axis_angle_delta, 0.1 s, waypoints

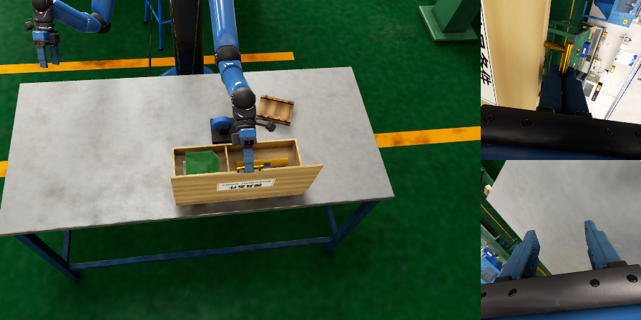R 553 -313 1038, 59 18 -79, -81 4 -59, 61. L 821 566 1172, 83 36 -43, 39 17 90, 8. Base. Camera 1420 626 2312, -48 -7 -88, -28 96 8

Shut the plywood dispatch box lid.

right position: 0.0 0.0 0.0; rotation: -0.09 0.70 -0.71 0.3
left position: -1.8 -0.7 0.1; rotation: 0.46 -0.89 0.01 2.2; gripper: 0.7
base: 0.0 0.0 0.0
